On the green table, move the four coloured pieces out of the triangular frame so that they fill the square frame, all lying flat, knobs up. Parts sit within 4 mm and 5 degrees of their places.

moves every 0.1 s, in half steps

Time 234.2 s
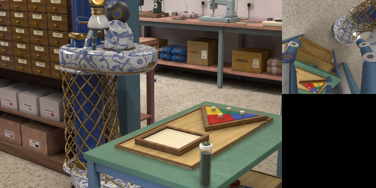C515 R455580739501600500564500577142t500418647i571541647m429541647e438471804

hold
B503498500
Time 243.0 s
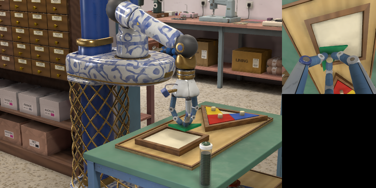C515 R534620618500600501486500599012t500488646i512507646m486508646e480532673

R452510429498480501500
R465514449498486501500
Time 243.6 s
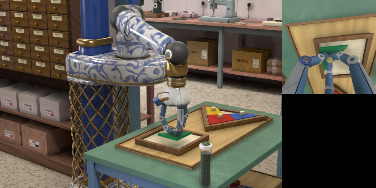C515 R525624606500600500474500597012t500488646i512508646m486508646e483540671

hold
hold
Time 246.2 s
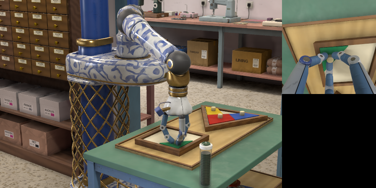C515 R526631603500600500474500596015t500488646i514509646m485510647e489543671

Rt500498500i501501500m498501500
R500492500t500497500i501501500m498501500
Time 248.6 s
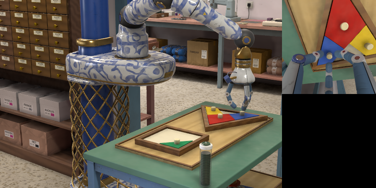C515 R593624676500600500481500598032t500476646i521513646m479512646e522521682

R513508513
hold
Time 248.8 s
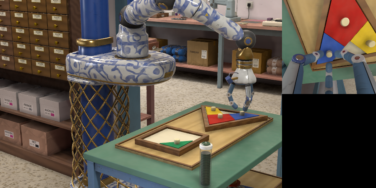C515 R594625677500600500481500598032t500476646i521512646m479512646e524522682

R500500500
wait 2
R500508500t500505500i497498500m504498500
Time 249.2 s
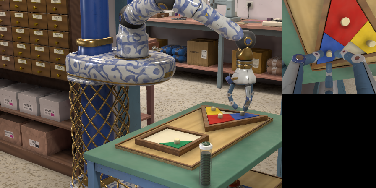C515 R594625677500600500481500598032t500476646i521512646m479512646e524522682

R500516500
R500520500i497498500m504498500
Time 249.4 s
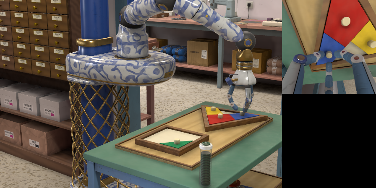C515 R594626677500600500481500598029t500478646i520512646m481511646e524523682

R500520500t500505500i497498500m504498500
R500516500t500505500i497498500m504498500
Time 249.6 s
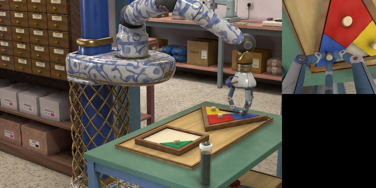C515 R594629677500600500481500598023t500482646i518511646m483510646e525525682

R500510500i497498500m504498500
R500504500t500505500i496498500m504498500
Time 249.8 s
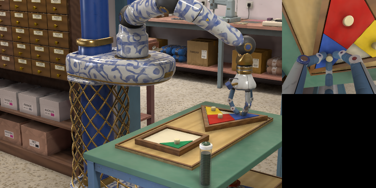C515 R594630677500600500481500598018t500485646i516509646m485509647e525526682

Rt500505500i496498500m504497500
Rt500499500i496498500m499500500
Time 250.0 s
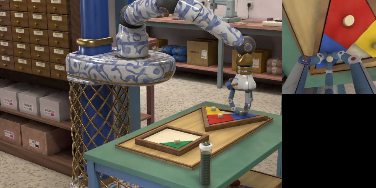C515 R594630677500600500481500598015t500487647i514509647m486508647e525526682

Rt500504498i495497498m506496497
Rt500510494i488492492m514492491
Rt500513493i486491491m517491490
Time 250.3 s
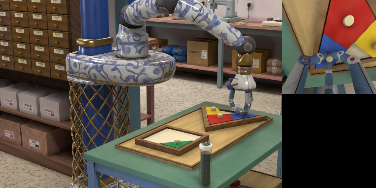C515 R594631677500600500481500598013t500487646i513508646m487507647e525526682

hold
R500492500
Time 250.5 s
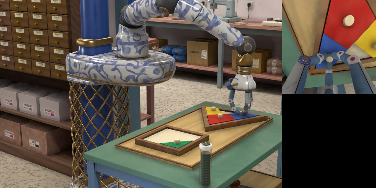C515 R594631677500600500481500598012t500487646i513508646m487507646e525526682

R500482500t500511495
R497464499500502500500
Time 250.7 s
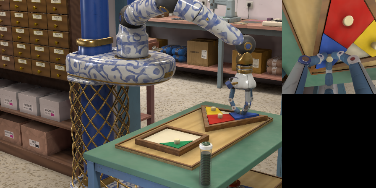C515 R594629677500600500481500598012t500487646i513508646m487507646e524525682

R494452494500508500500
R484460484500518500500t500512494i485492491m516491491
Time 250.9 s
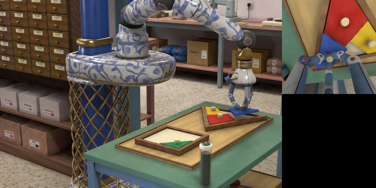C515 R594624677500600500484500599012t500487646i513507646m487507646e523521682

R473476475502530499500t500514493i483491490m518490489
R460488462502546499500t500515492i481490488m520489488
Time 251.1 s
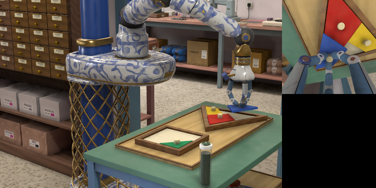C515 R592621675500600500491500600012t500487646i513508646m487507646e520519682

R449496450500558500500t500516491i480489487m521488486e458494487
R446498445500566500500e457498486
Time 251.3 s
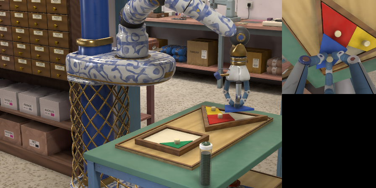C515 R585621669500600500516500599012t500488646i513508646m487507646e515518681

R442500443500568500500e457492490
R442500443500568500500e462488494
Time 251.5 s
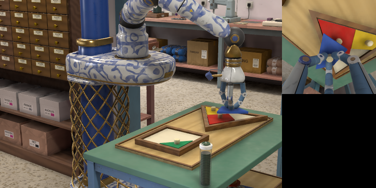C515 R579620662500600500541500591012t500488646i513508646m487507646e511517679

R440500444500568500500e458496492
R442500443500570500500e456506489
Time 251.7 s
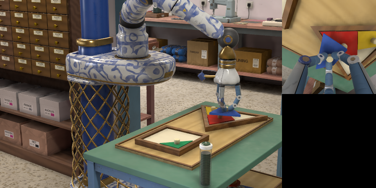C515 R573621656500600500563500578012t500488646i513508646m487507646e506517678

R441500441500570500500e460504491
R442498443498568501500
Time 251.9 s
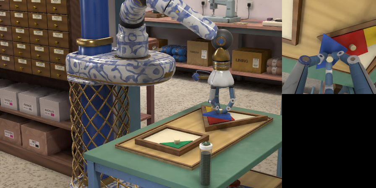C515 R566621650500600500581499558012t500488646i513508646m487507646e501518677

R442498443498568501500
R442500443500568500500e465508495
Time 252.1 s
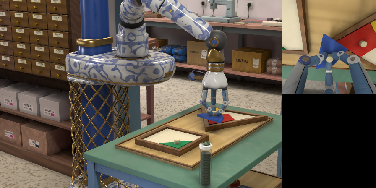C515 R560620643500600500594500535012t500488646i513508646m487507646e498517677

R442500443500570500500e459514494
R439498442500570500500e469510494
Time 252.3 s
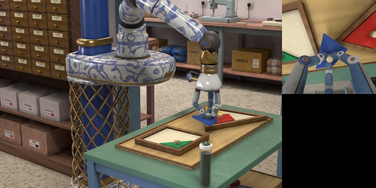C515 R555621639500600500599500516012t500488646i513508646m487507646e494519676

R442498443497568499500
R444502446497566499500
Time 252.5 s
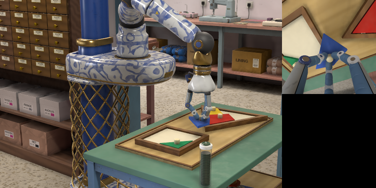C515 R547621631500600500599500483012t500488646i513508646m487507646e492519676

R448504448500562500500
R457510457500550500500
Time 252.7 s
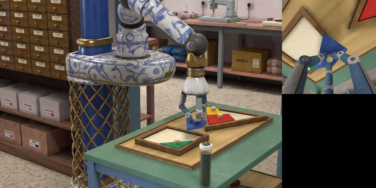C515 R542621625500600500592500460012t500488646i513508646m487507646e490521675

R469514468498538501500e483528492
R481512482498524501500e486524493
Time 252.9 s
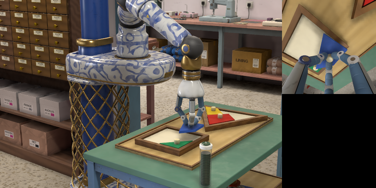C515 R538623621500600500585500447012t500488646i513508646m487507646e488523674

R492508491500510500500e496510498
R498502497t500515492m521489487
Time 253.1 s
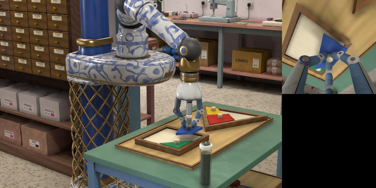C515 R537624620500600500582500443012t500488646i513508646m487507646e488525674

R500500500500500500500
hold
hold
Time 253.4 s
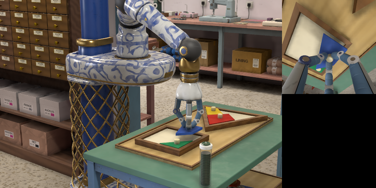C515 R537624620500600500582500443012t500488646i513508646m488507646e488525674

R499508503500502500500
R499516506
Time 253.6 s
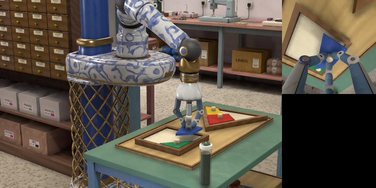C515 R537624620500600500582500442012t500488646i513508646m488507646e488525674

R499522506500502500500
R499522503
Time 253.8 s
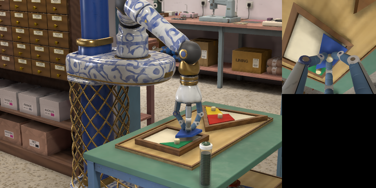C515 R537626621500600500581500442012t500488646i513508646m488507646e488526674

R500520500
R503516501
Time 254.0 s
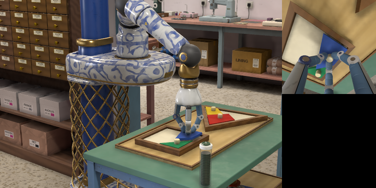C515 R537629621500600500581500441012t500488646i513508646m488507646e488528673

R507510500
R509506499
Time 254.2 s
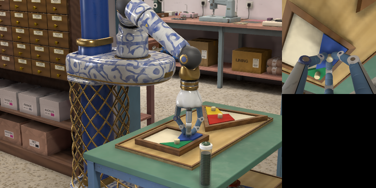C515 R537631621500600500581500441012t500488646i513508646m488507646e489529673

hold
hold
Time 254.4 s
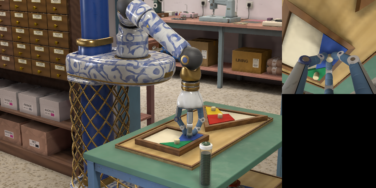C515 R538631621500600500581500441012t500488646i513508646m487507646e489529673

hold
R500502500t500508496i489495494m511494494
Rt500501500i499500500m501500500
Rt500499500i501500500m499500500
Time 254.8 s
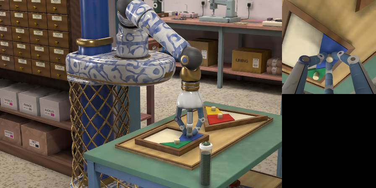C515 R538631621500600500581500442014t500487647i514508646m486508647e489529673

Rt500498500i501500500m499501500
R500494500t500498499i502501499m499501499
R501484502t500498500i502501500m498502500
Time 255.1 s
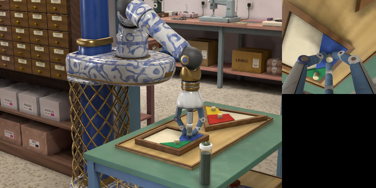C515 R538631621500600500581500442017t500485646i515509646m485508646e489529673

R502466503t500491500i507504500m493504500
R505456511500496500500
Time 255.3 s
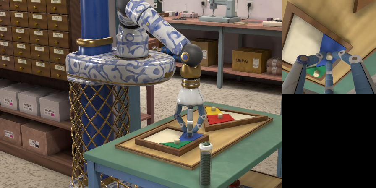C515 R538627621500600500581500441021t500483646i517510646m483510646e489527674

R513462530500488500500i504502500m496502500
R519476550500480500500
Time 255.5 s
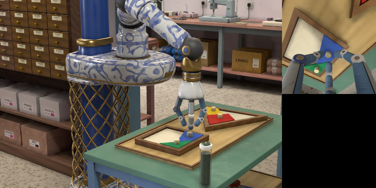C515 R539623624500600500583500445031t500477646i521512646m479512646e488523675

R530490574500472500500
R540496591502464499500
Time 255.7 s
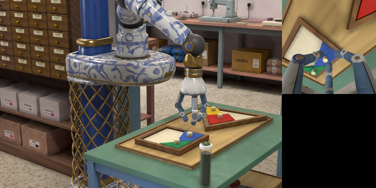C515 R542622632500600499589500454032t500476646i521512646m479512646e487519676

R546500604503458501500
R546500609501456502500e522466514
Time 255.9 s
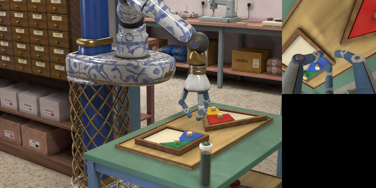C515 R547622643500600500595500468032t500476646i521512646m479512646e488515677

R548500610500456500500e527466515
R549500612502458499500e531474513
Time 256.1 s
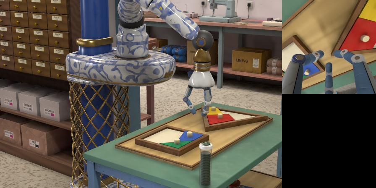C515 R552622655500600499599500484032t500476646i521512646m479512646e491511679

R548500610503458501500
R548500610503456501500
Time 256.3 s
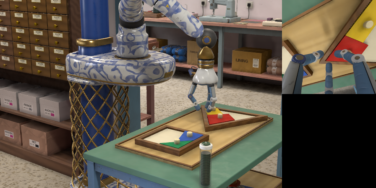C515 R558622667500600499600500500032t500476646i521512646m479512646e495509681

R545502607502458499500
R543506599502462499500
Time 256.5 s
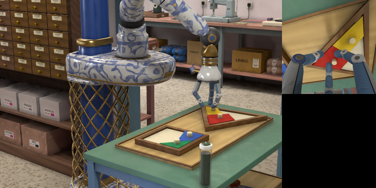C515 R562622676500600499599500513032t500476646i521512646m479512646e500507682

R535512580501468502500
R527516561501476502500
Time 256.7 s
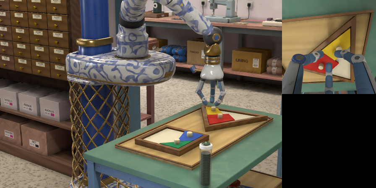C515 R567623688500600499596500529032t500476646i521512646m479512646e505508683

R516514538502486499500
R507508517502494499500
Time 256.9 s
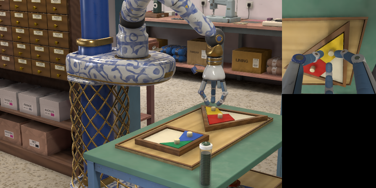C515 R569625693500600500594500535032t500476646i521512646m479512646e508509683

R502504506e498510494
hold
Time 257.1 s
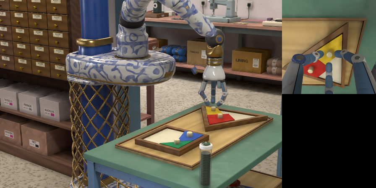C515 R569625694500600500594500535032t500476646i521512646m479512646e508510682

hold
hold
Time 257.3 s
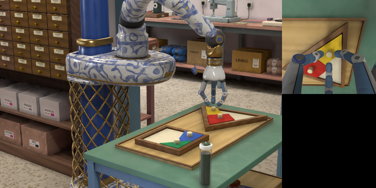C515 R569625694500600500594500535032t500476646i521512646m479512646e508510682

R500506500t500502500i499500500m502499500
R500514500t500504500i497498500m504498500
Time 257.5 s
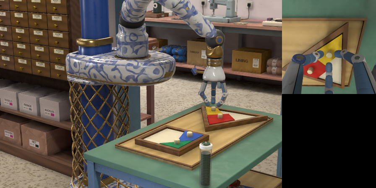C515 R569626694500600500594500535030t500477646i521512646m480512646e508510682

R500518500
R500520500t500504500i497498500m504498500
